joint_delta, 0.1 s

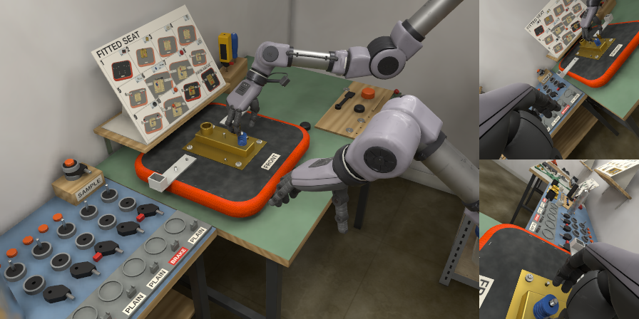R joints 31 2 67 29 -70 -49, 627 -206 143, 4 1 -100, 71 70 4, 42, tips 15 18 124, 23 75 125, 5 75 125, -11 40 66, -27 38 59. L joints 10 36 124 52 -89 -18, 475 325 325, 6 6 -100, -74 67 0, 96, tips 15 12 123, 26 -105 124, 5 -106 125, -16 -106 122, -40 -102 103. Torso joints 578. Base. Camera 567 899 893, 5 -78 -62, -100 -5 -3

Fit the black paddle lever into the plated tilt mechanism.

R439525634484457593501t500499500i500500500m500500500r500500500l500500500 L499500501500500500500t500500500i500500500m500500500l500500500 B500500500
